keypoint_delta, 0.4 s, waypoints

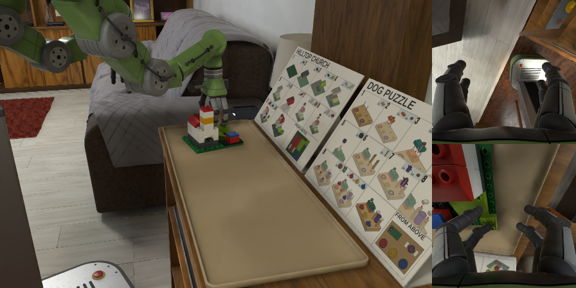R -7 479 1276, 1 100 -1, -43 1 90, 70, tips 19 -43 145, 18 43 146, -18 31 147, -18 -32 146. L -334 401 1442, 0 100 0, 56 0 -83, 126, tips 18 74 147, 18 -74 147, -18 -74 147, -18 74 147. Base. Camera 523, 0 41 91, 100 0 0

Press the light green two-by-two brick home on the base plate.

R503490498496501502496499501t500500501i500500500m500500500r500502501 L501500500500500501500500501 B500500500
